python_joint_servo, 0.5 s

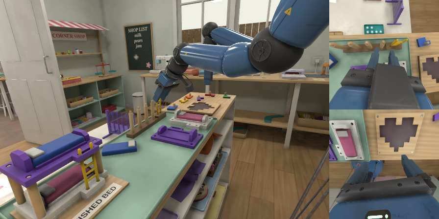R joints 7 19 95 0 -114 159, 539 -271 171, 1 1 -100, 24 -97 0, 94. L joints -27 25 70 -12 -60 21, 668 -32 130, 60 -9 -80, -15 -99 0, 30. Torso joints 745. Camera 220 589 329, 53 -78 -32, -83 -55 -5
right.servo_j([0.123, 0.338, 1.653, 0.007, -1.984, 2.778])
right.gripper.move(0.094)
left.servo_j([-0.464, 0.443, 1.219, -0.215, -1.048, 0.359])
left.gripper.move(0.030)
torso.move(0.745)

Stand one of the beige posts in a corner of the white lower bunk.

right.servo_j([0.123, 0.339, 1.652, 0.007, -1.984, 2.778])
left.servo_j([-0.443, 0.453, 1.207, -0.197, -1.033, 0.324])
